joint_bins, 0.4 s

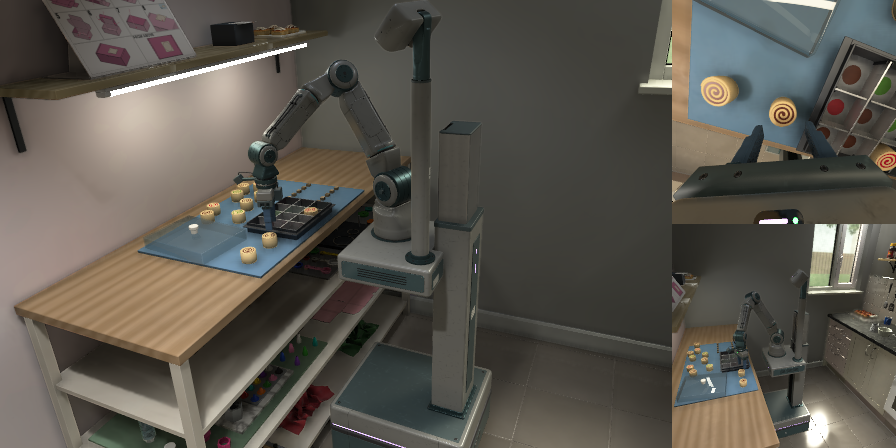R joints -160 -29 -111 120 -34 54 44, 390 238 91, 0 0 -100, 40 -92 0, 59. Torso joints 488. Base. Camera -559 1552 781, 44 -80 -40, -89 -46 -6

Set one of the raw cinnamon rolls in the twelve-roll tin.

123 124 125 127 124 127 129 136 128 128 128 128
